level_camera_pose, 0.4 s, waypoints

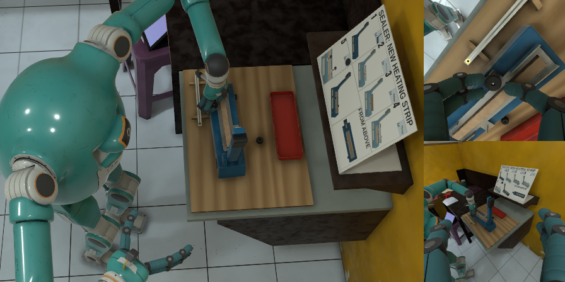R -88 1268 411, 54 29 79, 82 3 -57, 126, tips 0 -75 146, 12 74 147, -12 74 147. L 50 1717 1009, 0 100 0, 70 0 71, 25, tips 0 22 129, 12 -20 131, -12 -21 131. Base. Camera 1816, 2 89 45, 100 -2 0
R478817353554529579582503443126t500500500i500500500m500500500 L512929502500600500570500571025t500500500i500500500m500500500 B500500500

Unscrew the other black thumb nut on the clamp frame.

R478817353554530579582504443126 L512929502500600500599500489025t500499500i500501500m500500499
